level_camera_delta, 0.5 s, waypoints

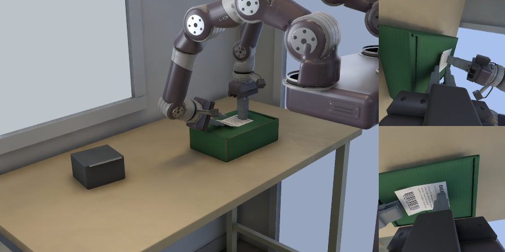R 163 555 1578, -1 100 1, 73 0 68, 0. L 84 541 1506, 66 43 62, 32 -90 29, 14. Base. Camera 1426, -1 35 94, 100 3 0

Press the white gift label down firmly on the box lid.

R500504500500500500500 L423456428500500500536 B500500500
